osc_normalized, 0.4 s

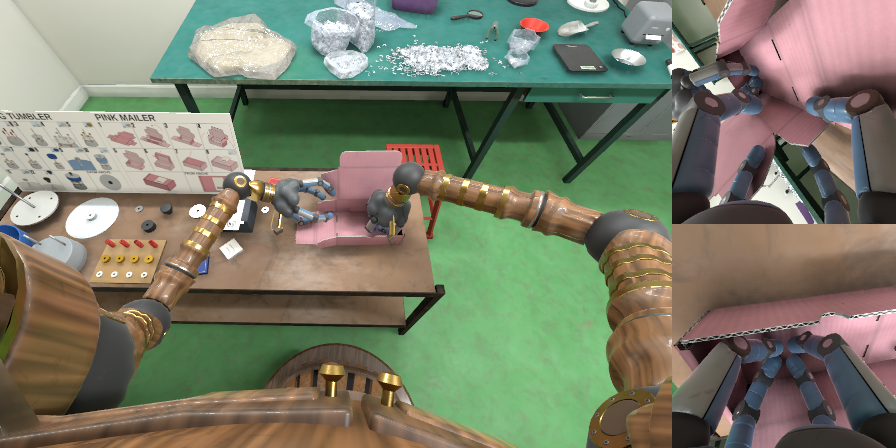R 625 -57 22, 11 16 -98, 65 74 19, 14, tips 0 -15 177, 20 0 180, 0 18 179, -17 -1 179. L 648 128 60, 21 -85 -48, -42 37 -83, 84, tips 0 50 179, 50 0 179, -1 -53 179, -51 0 179. Base. Camera 101 11 858, 52 7 -85, 14 -99 0

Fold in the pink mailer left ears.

[0.000, 0.000, 0.000, 0.000, 0.000, 0.000, 0.65, 0.000, -0.011, 0.006, 0.000, 0.000, 0.000, 0.000, 0.000, 0.000, 0.000, 0.000, 0.000, -0.195, -0.033, 0.008, 0.096, 0.014, 0.014, 0.18, 0.000, 0.000, 0.000, 0.000, 0.000, 0.000, 0.017, 0.002, -0.002, 0.000, 0.000, 0.000, 0.002, 0.000, 0.000]
